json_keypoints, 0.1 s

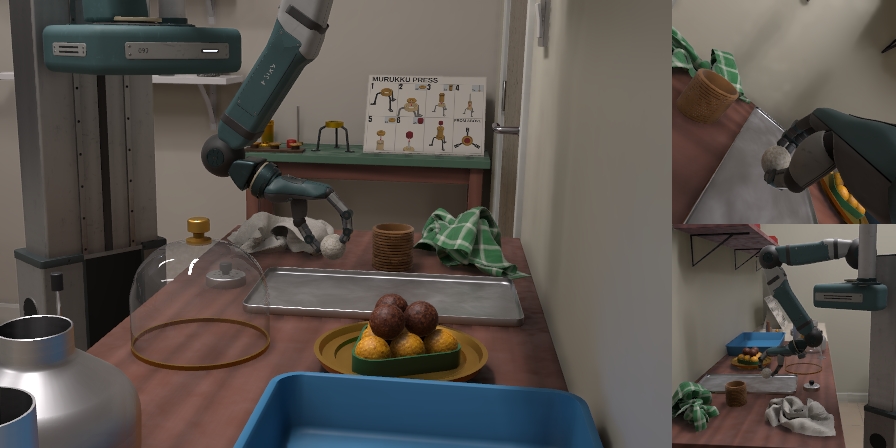R 367 197 83, 36 21 -91, 78 46 42, 36, tips 15 21 124, 21 73 125, 4 72 125. Camera 1352 -769 419, -69 69 -22, 70 71 1
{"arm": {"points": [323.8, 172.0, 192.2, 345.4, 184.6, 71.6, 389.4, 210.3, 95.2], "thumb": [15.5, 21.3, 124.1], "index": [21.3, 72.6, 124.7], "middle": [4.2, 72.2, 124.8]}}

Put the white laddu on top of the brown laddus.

{"arm": {"points": [362.9, 150.1, 213.8, 392.8, 163.6, 96.5, 426.8, 178.5, 114.1], "thumb": [15.3, 27.7, 122.6], "index": [21.2, 68.8, 124.0], "middle": [4.3, 69.4, 124.2]}}
